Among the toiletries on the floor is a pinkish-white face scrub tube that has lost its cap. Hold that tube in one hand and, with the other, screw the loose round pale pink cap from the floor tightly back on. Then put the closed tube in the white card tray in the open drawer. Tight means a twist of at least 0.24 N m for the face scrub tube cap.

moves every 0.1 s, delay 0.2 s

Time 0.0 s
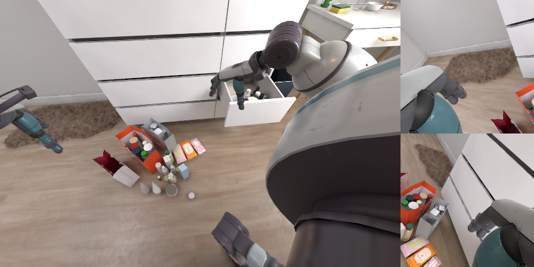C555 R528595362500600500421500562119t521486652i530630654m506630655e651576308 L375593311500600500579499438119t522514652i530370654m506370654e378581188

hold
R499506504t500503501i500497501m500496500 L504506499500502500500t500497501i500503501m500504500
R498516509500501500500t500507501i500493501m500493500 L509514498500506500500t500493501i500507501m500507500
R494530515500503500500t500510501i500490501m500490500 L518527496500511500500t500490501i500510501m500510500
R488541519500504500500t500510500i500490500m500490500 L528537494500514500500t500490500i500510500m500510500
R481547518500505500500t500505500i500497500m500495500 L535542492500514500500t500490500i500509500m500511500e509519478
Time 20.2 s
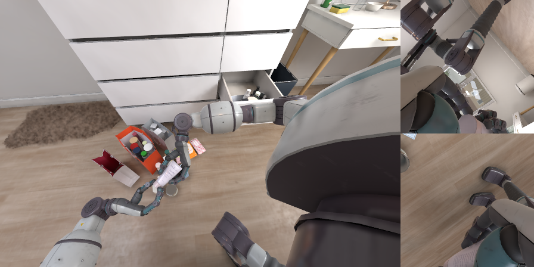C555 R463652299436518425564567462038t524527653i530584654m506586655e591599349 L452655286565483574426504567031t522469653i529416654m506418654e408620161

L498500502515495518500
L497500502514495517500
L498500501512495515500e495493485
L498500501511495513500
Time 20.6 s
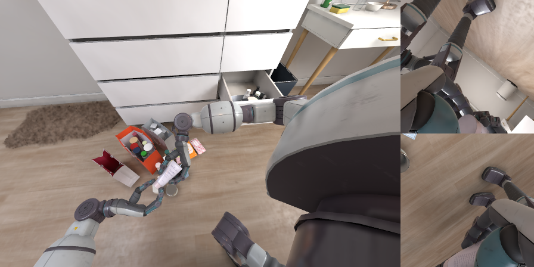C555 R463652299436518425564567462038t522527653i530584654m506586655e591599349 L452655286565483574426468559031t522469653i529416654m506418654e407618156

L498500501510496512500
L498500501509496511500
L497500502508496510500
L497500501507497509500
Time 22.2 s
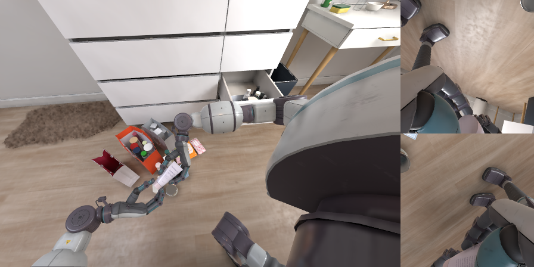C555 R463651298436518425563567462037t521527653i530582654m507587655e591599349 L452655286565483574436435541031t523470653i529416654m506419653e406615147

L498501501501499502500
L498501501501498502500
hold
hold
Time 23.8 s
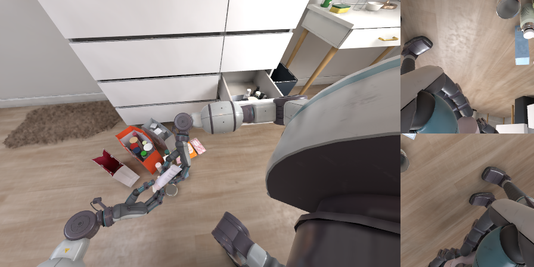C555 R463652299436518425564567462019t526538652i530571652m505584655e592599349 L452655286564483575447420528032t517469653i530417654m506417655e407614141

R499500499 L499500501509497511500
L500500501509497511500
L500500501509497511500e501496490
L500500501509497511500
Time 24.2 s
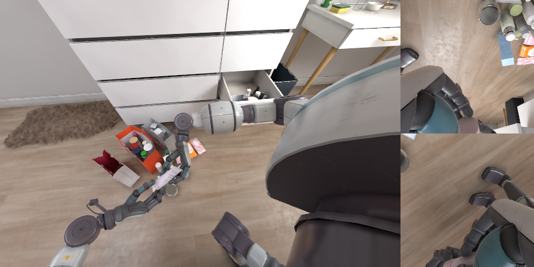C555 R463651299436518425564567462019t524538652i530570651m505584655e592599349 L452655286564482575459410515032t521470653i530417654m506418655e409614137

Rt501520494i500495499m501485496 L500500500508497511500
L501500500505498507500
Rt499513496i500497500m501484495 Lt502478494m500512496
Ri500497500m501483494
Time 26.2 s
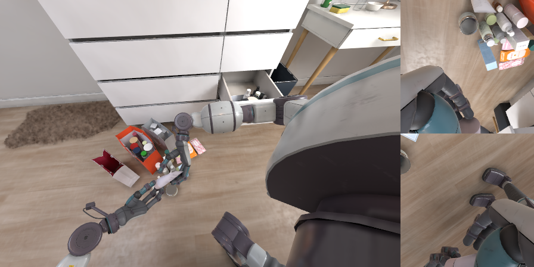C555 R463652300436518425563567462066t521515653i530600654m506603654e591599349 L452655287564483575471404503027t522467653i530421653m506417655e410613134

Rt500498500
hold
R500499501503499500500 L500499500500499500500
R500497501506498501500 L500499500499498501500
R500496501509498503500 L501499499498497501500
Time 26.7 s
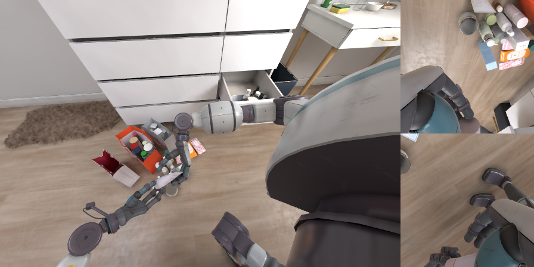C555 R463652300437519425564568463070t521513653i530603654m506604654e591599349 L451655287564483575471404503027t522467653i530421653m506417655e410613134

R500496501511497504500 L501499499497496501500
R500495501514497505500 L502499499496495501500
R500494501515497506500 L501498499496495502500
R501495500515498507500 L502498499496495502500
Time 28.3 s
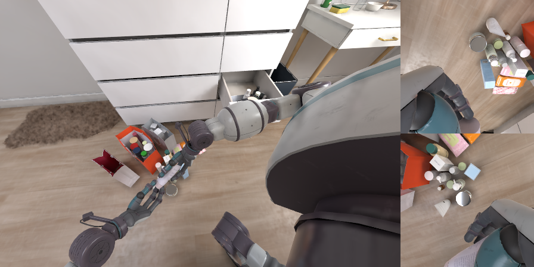C555 R464649299427534440523594525070t521513653i530603654m506604654e607586350 L452654286542505590479403516027t522467653i529421653m506417655e409609130

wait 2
Rt500501500i500499500
Rt500504500i500496500m500496500
Rt500505500i500495500m500495500
Rt500505500i500495500m500495500
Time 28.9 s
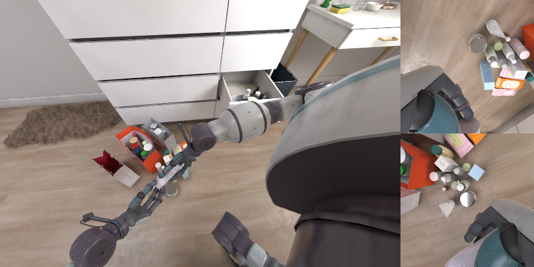C555 R464649299426532441520594526069t521513653i530602654m506603654e608586349 L452654286542506591480403516027t522467653i529421653m506417655e409610130

Rt500504500i500495500m500495500
Rt500504500i500495500m500495500
Rt500504500i500495500m500495500
Rt500504500i500496500m500495500
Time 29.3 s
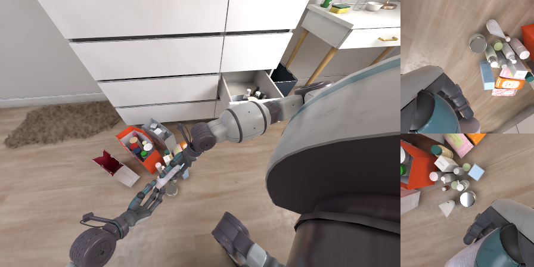C555 R464649299426532441520594526057t522519653i530596654m506597654e608586349 L452654286542506591480403516027t522467653i529421653m506417655e409610130

Rt500504500i500496500m500495500
Rt500504500i500496500m500495500
Rt500504500i500496500m500495500
Rt500504500i500496500m500495500
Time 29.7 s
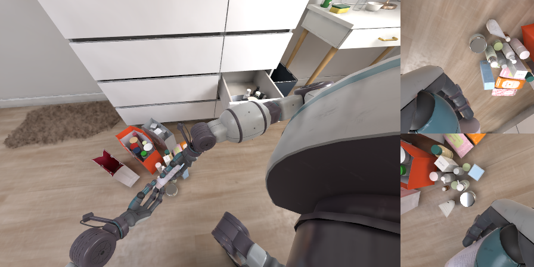C555 R464649299426532441520594526045t522524653i530589654m506589654e608586349 L452654286542506591480403516027t522467653i529421653m506417655e409610130

Rt500501500i500501500m499500500
Rt500510498i500496499m500498499
Rt501519496i500490498m500495498 Lm501514494
Rt502523495i500485497m500492498
hold
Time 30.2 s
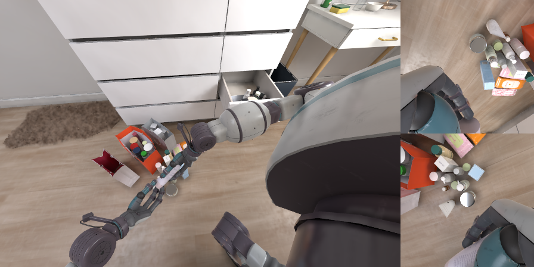C555 R464649299426532441520594526041t522527653i530588654m506588654e608586349 L452654286542506591480403516027t522467653i529421653m506417655e409610130

Rt502523494i499485496m501490497
Rt501516497i499491498m501493498
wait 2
Lt499485496i500506498m501510496
L500499499t500496499i500502500m500503499
L499499498t500501500i500499500m500499500
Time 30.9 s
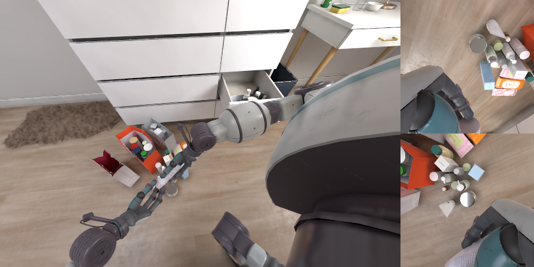C555 R464649299426532441520594526039t521528653i530586654m505588654e608586349 L452654286542506591480403516027t522467653i529421653m506417655e409610130

L499500497
L497500494t500501500i500499500
Rt502518496i499489498m501492498 L495499489t500501500i500499500m500500499
R502499502501500500500 L491498482t500503500i500497500m500497500
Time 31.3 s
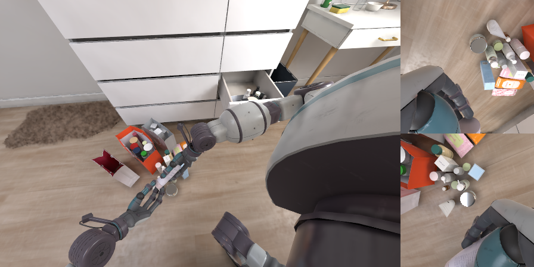C555 R464650299426532441520594526039t521528653i530586654m505588655e608586349 L452654285542506591479403516031t522469653i530419654m505415655e409609128

R504498505501500499500i499489497 L488499475t500507500i500492500m500492499
R510495512502499498500 L484500472t500509500i500488501m500491500
R517492521504498497500 L480502474t500510500i500487501m500490500
R526488530506498496500t501516497i499490498 L475506481t500511500i500487500m500490500
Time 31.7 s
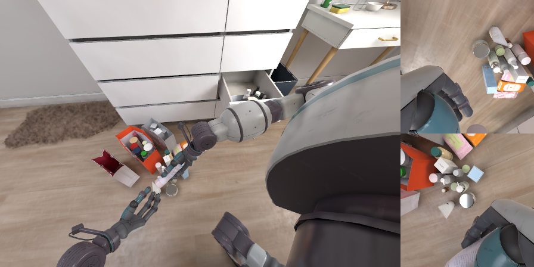C555 R466649301427534441521594528039t522528653i530586654m506588655e609583351 L447653275542506591480403516045t521475653i530411654m505408655e407601119

R531484537507497494500t501517497e515441516 L472508488t500507500i500492500e492484492
R533481539508497493500t501519496i499488497m501491497 L476508494
R533479538508496493500t501522495i499486497m501490497 L483506498
R533478537508496493500t502523494i499485496 L492503499
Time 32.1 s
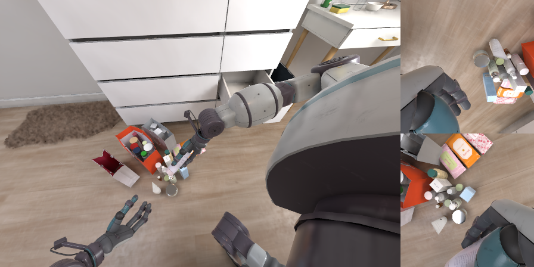C555 R479643316432546442527588538039t522528653i530586654m506588655e616560356 L436656269542506591479403516065t521485653i530399654m505399655e405594115

R532477538509496493500
R532476537509496493500
R532475536509496492500
R532474535510496492500
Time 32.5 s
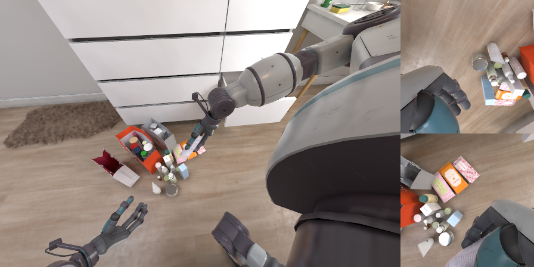C555 R493634332440559446533580550038t522528653i530586654m506588655e620532358 L434657269542506591479403516066t521485653i530399655m505398655e405594115

R532474535510496492500
R532474534510496492500e504444486
R532474534510496492500
R532473534510496491500
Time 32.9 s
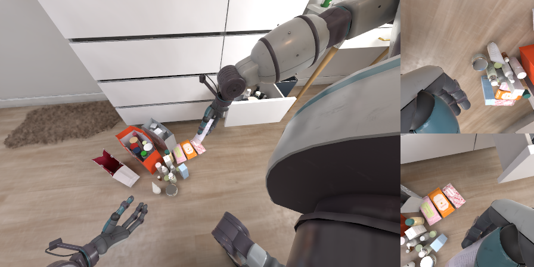C555 R507623347451573452538567563038t522528653i530586654m506588655e622506353 L434657269542506591479403516066t521485653i530399655m505398655e405594115

R532474533511495491500
R532474534511495491500
R533475534511496491500
R533477535511496491500
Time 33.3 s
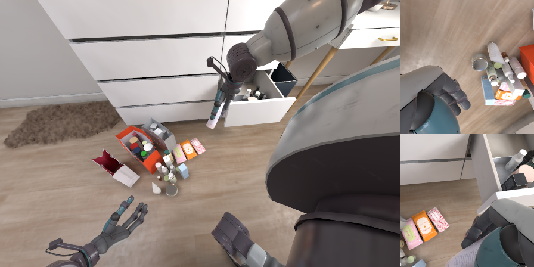C555 R522613362464585462541551575038t522528653i530586654m506588655e622485345 L434657269542506591479403516066t521485653i530399655m505398655e405594115

R533479535511495491500
R533481536511495491500
R533483536511496491500
R534487537511496491500
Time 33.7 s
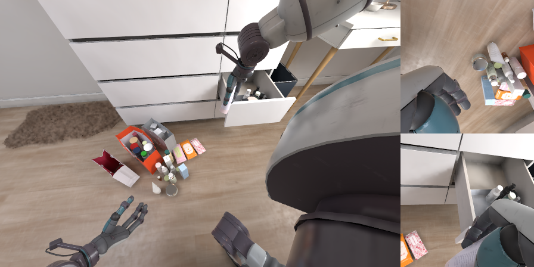C555 R536604378477594474541533585038t522528653i530586654m506588655e621470337 L434657269542506591479403516066t521485653i530399655m505398655e405594115

R535490537511496492500
R535493538511496492500
R534496538510496492500
R530500535508497493500
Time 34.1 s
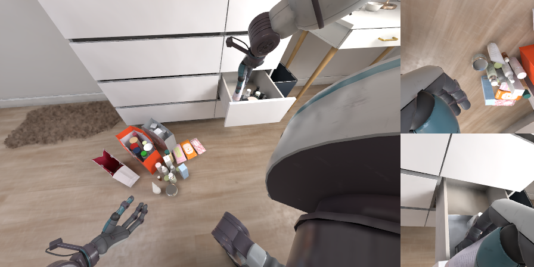C555 R553599396492599490538512592038t522528653i530586654m506588655e620464332 L434657269542506591479403516066t521485653i530399655m505398655e405594115

R525503529507498494500
R518503521506498496500
R512502514504499497500
R506501506
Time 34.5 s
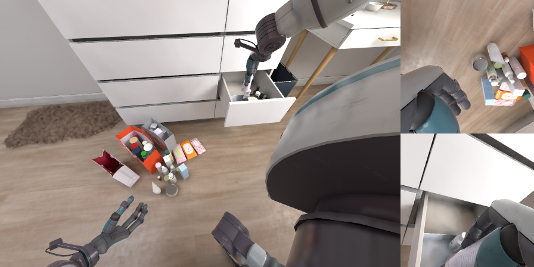C555 R563600408499600499535501594038t522528653i530586654m506588655e620465332 L434657269542506591479403516066t521485653i530399655m505398655e405594115

hold
R500500500
hold
R499501502
R498507510
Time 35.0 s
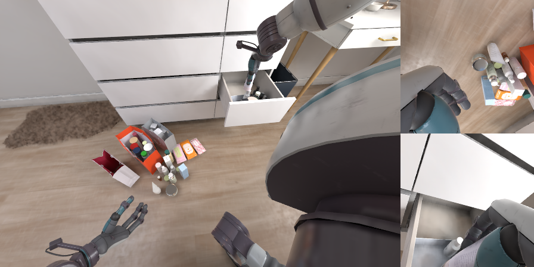C555 R565600409500600500535500593038t522528653i530586654m506588655e620465333 L434657269542506591479403516066t521485653i530399655m505398655e405594115

R496515520
R494523530
R493529536
R493533535
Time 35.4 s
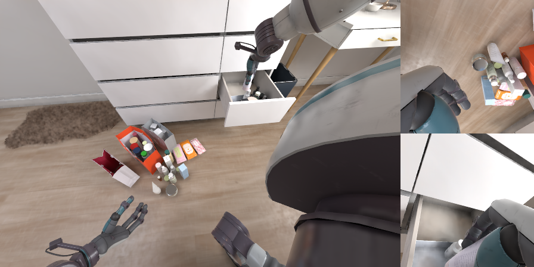C555 R563606417500600499536500593038t522528653i530586654m506588655e619473339 L434657269542506591479403516066t521485653i530399655m505398655e405594115

R495537531500500500500
R497542521
R497547512m501489496
R498549505t501522495
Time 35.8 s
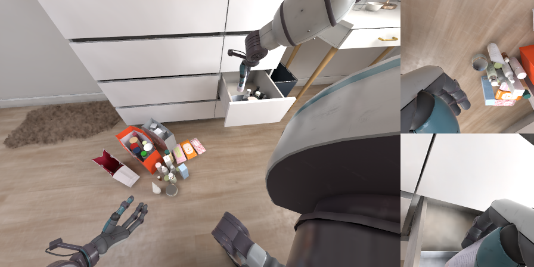C555 R561619429500600498536501593038t522528653i530586654m506588655e619491350 L434657269542506591479403516066t521485653i530399655m505398655e405594115

R499549502
R500545499
R500539499
R500531499
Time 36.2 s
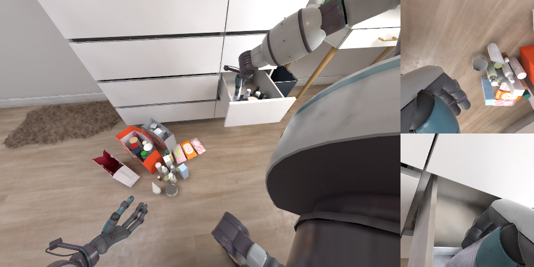C555 R560640431500600498536501593038t522528653i530586654m506587654e620510355 L434657269542506591479403516066t521485653i530399655m505398655e405594115

R499524500
R500516500
R500511500
R500507500
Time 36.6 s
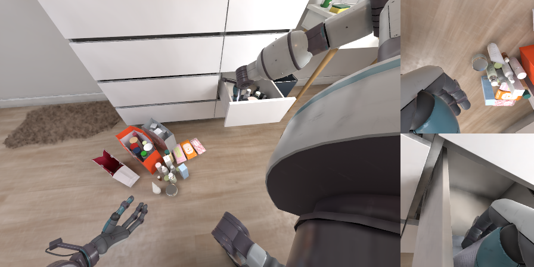C555 R560653431500600499536501593038t522528653i530585654m506587654e620521357 L434657269542506591479403516066t521485653i530399655m505398655e405594115

R500507500
hold
R500507499
hold
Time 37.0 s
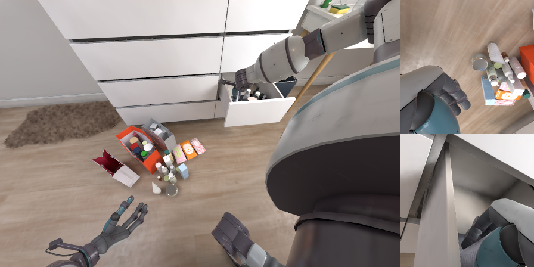C554 R560654431500600500536500593038t522527653i530585654m506586654e621522357 L434657269542506591479403516066t521485653i530399655m505398655e405594115

L500500501
Rt501518496i499491498m501493498
R501506499t500506499i500497499m500498499
R501505499t500499500i500501500m500501500
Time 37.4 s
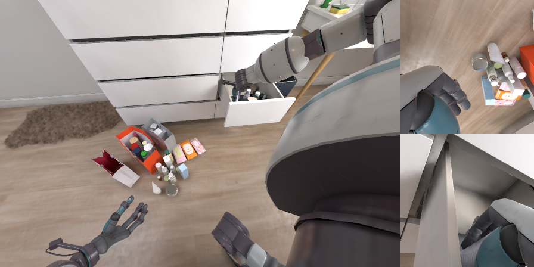C554 R560654431501600500536500593038t522527653i530585654m506586653e621522357 L434657269542506591479403516066t521485653i530399655m505398655e405594115

R500503499
R500500499i500501500
R500498499t500499500i500501500m500501500
R500497500t500497500i500503500m500503500
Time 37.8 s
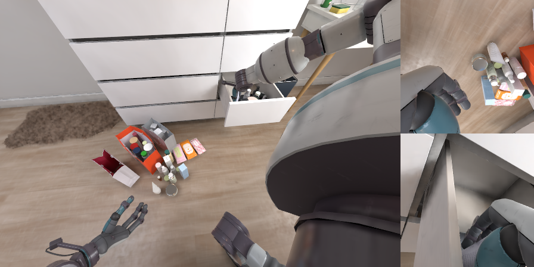C555 R560655431500600499536501593042t522525653i530586654m506588654e621522357 L434657269542506591479403516066t521485653i530399655m505398655e405594115

R500494500t500494500i500508500m500508500
R500489500t500492500i500511501m500510501
R500482500t500491500i499512501m500511501
R500474500t500490500i499511500m500511500
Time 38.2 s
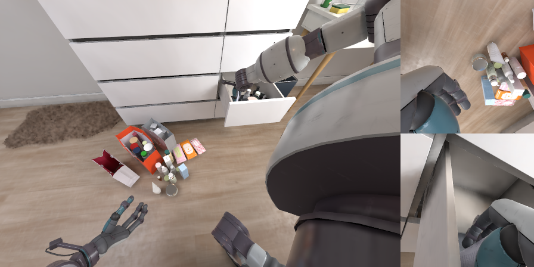C555 R560653431500600499536501593052t522521653i530592654m506594654e620520357 L434657269542506591479403516066t521485653i530399655m505398655e405594115

R500466501t500492500i500509500m500508500
R500458501
R500452500
R500448497
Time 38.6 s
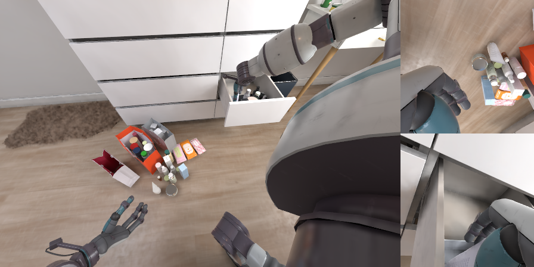C555 R560641431500600499536500593076t522510653i530606655m505606654e620507355 L434657269542506591479403516066t521485653i530399655m505398655e405594115

R501447491
R502450485
R503457479
R503466477
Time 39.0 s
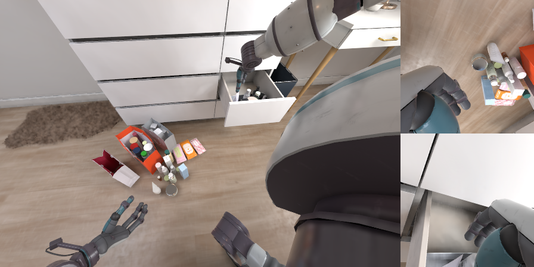C555 R561616428500600500536500593078t522509653i530607655m505607654e619486348 L434657269542506591479403516066t521485653i530399655m505398655e405594115

R503475480
R502484486
R501492493
hold
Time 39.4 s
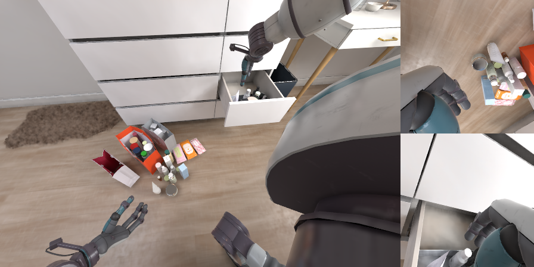C555 R562605420500600500536500593078t522509653i530607655m505607654e619473340 L434657269542506591479403516066t521485653i530399655m505398655e405594115

hold
hold
hold
hold
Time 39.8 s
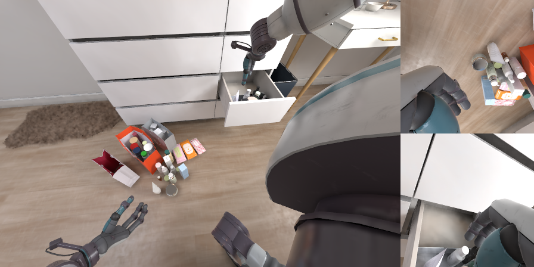C555 R562604419500600499536501593078t522509653i530607655m505607654e619473340 L434657269542506591479403516066t521485653i530399655m505398655e405594115

hold
hold
hold
hold
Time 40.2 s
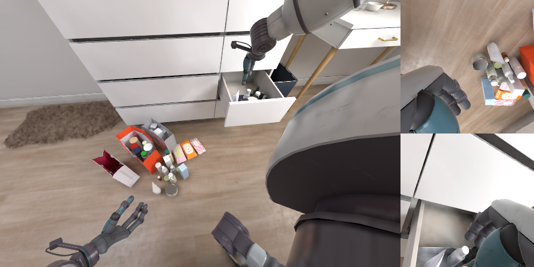C555 R562604419500600499536501593078t522509653i530607655m505607654e619473340 L434657269542506591479403516066t521485653i530399655m505398655e405594115

hold
hold
hold
hold
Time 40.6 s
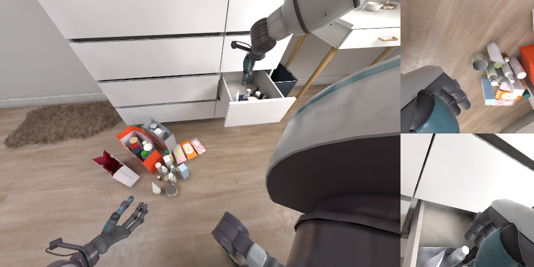C555 R562604419500600499536501593078t522509653i530607655m505607654e619473340 L434657269542506591479403516066t521485653i530399655m505398655e405594115

done
